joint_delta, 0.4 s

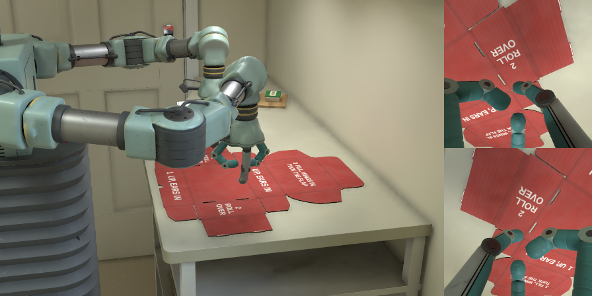R joints 85 27 -78 86 -134 119 110, 556 -127 83, 0 5 -100, 4 100 5, 10, tips 0 0 147, 17 10 108, -16 9 108. L joints 82 35 -73 87 -138 123 99, 559 201 83, 0 -6 -100, -3 100 -6, 10, tips 0 0 147, 17 -9 108, -17 -10 108. Torso joints 339. Base. Camera 257 -1328 641, 19 91 -37, 98 -21 0

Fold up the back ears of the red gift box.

R441499499497476450518499t500500500i500500500m500500500 L429496520497467458510501t500500500i500500500m500500500 T499 B500500500
